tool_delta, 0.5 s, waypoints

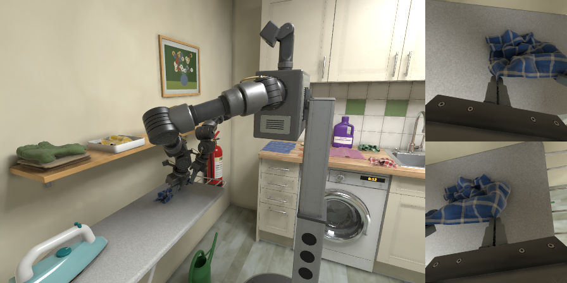R -118 492 1163, -40 91 8, 33 6 94, 2. L -190 492 1016, -27 91 31, 64 -6 76, 2. Base. Camera 1451, 0 23 97, 100 1 0

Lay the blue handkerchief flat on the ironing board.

R443496509500483501498 L443509510501483498498 B500500500
